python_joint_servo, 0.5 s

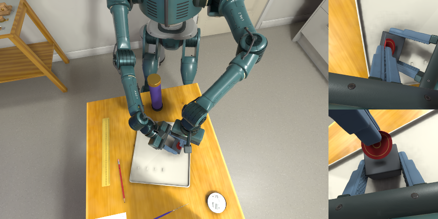R joints 54 -9 -28 36 -117 59 115, 627 101 31, 21 76 -61, 96 -27 0, 50. L joints 88 19 -101 59 -88 68 25, 629 125 81, 19 -9 -98, -27 -96 4, 0. Torso joints 327. Base. Camera 832 91 778, -45 -8 -89, -13 99 -2
right.servo_j([0.939, -0.157, -0.487, 0.626, -2.044, 1.032, 2.006])
right.gripper.move(0.050)
left.servo_j([1.541, 0.340, -1.764, 1.026, -1.540, 1.178, 0.428])
left.gripper.move(0.000)
torso.move(0.327)
base.move(0.000, 0.000, 0.000)

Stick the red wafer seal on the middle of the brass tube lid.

right.servo_j([0.939, -0.157, -0.484, 0.625, -2.039, 1.033, 2.004])
right.gripper.move(0.040)
left.servo_j([1.547, 0.342, -1.762, 1.029, -1.537, 1.185, 0.429])
